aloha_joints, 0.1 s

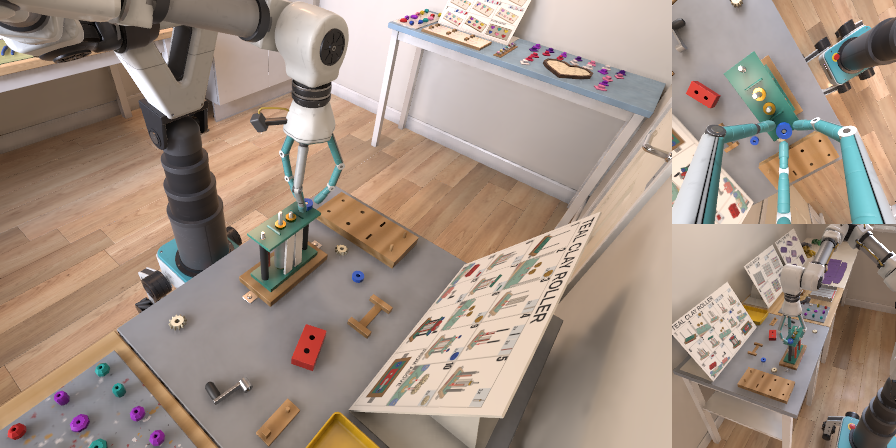R joints 124 29 -111 124 109 -71 -30, 470 -29 162, 0 1 -100, -46 89 0, 31, tips 0 -22 199, 19 11 199, -19 11 200. Torso joints 307. Base. Camera 835 -450 637, -41 60 -69, 76 64 10
[2.160, 0.507, -1.945, 2.168, 1.894, -1.241, -0.527, 0.18, 0.000, -0.022, 0.199, 0.019, 0.011, 0.199, -0.019, 0.011, 0.200, 0.307, 0.000, 0.000, 0.000]

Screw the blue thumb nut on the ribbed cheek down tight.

[2.100, 0.527, -1.888, 2.165, 1.864, -1.292, -1.117, 0.18, 0.000, -0.021, 0.199, 0.019, 0.011, 0.199, -0.018, 0.011, 0.200, 0.308, 0.000, 0.000, 0.000]
